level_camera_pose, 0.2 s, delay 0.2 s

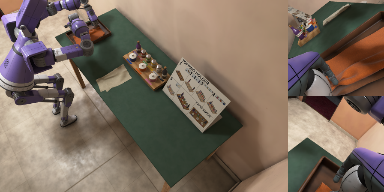R -611 1305 1436, 4 100 -4, -61 6 79, 11, tips 15 28 125, 15 65 125, 6 43 74, -10 40 66. L -458 1329 1543, -1 100 1, -61 -1 79, 16, tips 15 -25 125, 15 -69 125, 6 -43 74, -10 -40 66. Base. Camera 1367, -1 85 52, 100 1 0
R347826609504600496439506579011t500500500i500500500m500500500r500500500 L385832636499600501439499579016t500500500i500500500m500500500r500500500 B500500500

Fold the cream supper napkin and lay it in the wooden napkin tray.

R347822608502600499439502580011i500501500m500500499 L382831639499600501439498579016i499500500m500500499r500501500
